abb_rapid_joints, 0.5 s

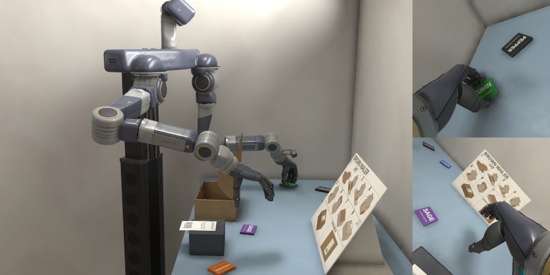R joints 77 74 -105 95 95 -34 -32, 498 -263 1022, 13 11 -98, 76 63 17, 86, tips 15 -4 125, 21 97 125, 4 97 125, -12 98 122, -27 98 106. L joints 12 2 13 90 -28 -67 51, 398 432 871, 0 0 -100, -34 -94 0, 45, tips 16 -16 124, 21 -75 126, 4 -75 125, -13 -74 122, -27 -71 109. Torso joints 726. Base. Camera 994 -1499 1486, -46 87 -20, 88 47 -1
T_ROB_R: MoveAbsJ [77.1,73.6,-104.6,94.9,95.5,-34.1,-32.1], vmax, fine, tool0;
T_ROB_R: g_MoveTo 85.5;
T_ROB_R: Set_thumb [15.1,-3.5,124.5];
T_ROB_R: Set_index [21.2,96.8,125.4];
T_ROB_R: Set_middle [3.8,97.2,125.1];
T_ROB_R: Set_ring [-12.2,97.9,121.7];
T_ROB_R: Set_little [-27.3,98.0,105.6];
T_ROB_L: MoveAbsJ [12.1,2.2,12.7,90.3,-28.3,-67.1,50.5], vmax, fine, tool0;
T_ROB_L: g_MoveTo 44.7;
T_ROB_L: Set_thumb [16.1,-15.5,124.4];
T_ROB_L: Set_index [21.2,-75.2,125.5];
T_ROB_L: Set_middle [4.4,-75.2,125.5];
T_ROB_L: Set_ring [-12.9,-74.2,121.6];
T_ROB_L: Set_little [-27.4,-70.9,109.3];
Set_torso [726.0];
Set_base [0.0,0.0,0.0];

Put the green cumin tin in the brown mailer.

T_ROB_R: MoveAbsJ [77.3,73.6,-104.6,95.1,95.5,-34.1,-32.1], vmax, fine, tool0;
T_ROB_R: g_MoveTo 85.4;
T_ROB_R: Set_thumb [15.2,-3.9,124.5];
T_ROB_R: Set_ring [-12.1,98.0,121.7];
T_ROB_R: Set_little [-27.2,98.3,105.9];
T_ROB_L: MoveAbsJ [10.7,-3.2,11.6,108.6,-26.5,-79.9,46.7], vmax, fine, tool0;
T_ROB_L: g_MoveTo 29.9;
T_ROB_L: Set_thumb [16.4,-37.6,119.6];
T_ROB_L: Set_index [20.8,-62.2,123.3];
T_ROB_L: Set_middle [4.7,-68.5,123.9];
T_ROB_L: Set_ring [-12.7,-70.8,121.0];
T_ROB_L: Set_little [-27.4,-70.7,109.3];
Set_base [-0.2,-0.1,0.0];
